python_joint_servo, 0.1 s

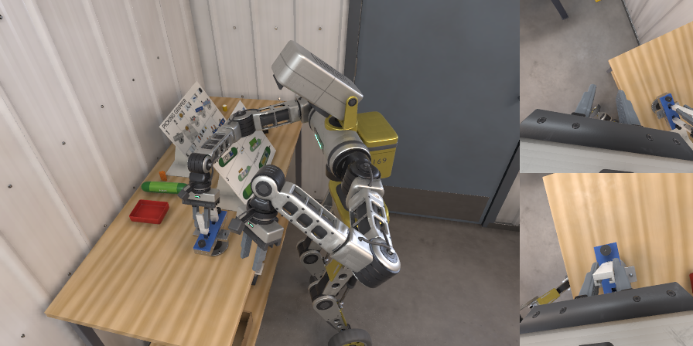R joints 85 -2 -79 61 -97 77 -6, 526 116 1006, 13 32 -94, 92 -38 0, 24. L joints 102 78 -64 108 -93 115 -124, 385 424 1182, 28 17 -95, 50 -87 -1, 37. Torso joints 436. Base. Camera 388 966 1883, -6 -77 -63, -99 14 -7
right.servo_j([1.491, -0.032, -1.386, 1.064, -1.698, 1.345, -0.104])
right.gripper.move(0.024)
left.servo_j([1.778, 1.365, -1.125, 1.890, -1.629, 2.010, -2.167])
left.gripper.move(0.037)
torso.move(0.436)
base.move(0.000, 0.000, 0.000)

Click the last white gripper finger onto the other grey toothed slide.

right.servo_j([1.481, -0.031, -1.392, 1.064, -1.703, 1.335, -0.104])
right.gripper.move(0.000)
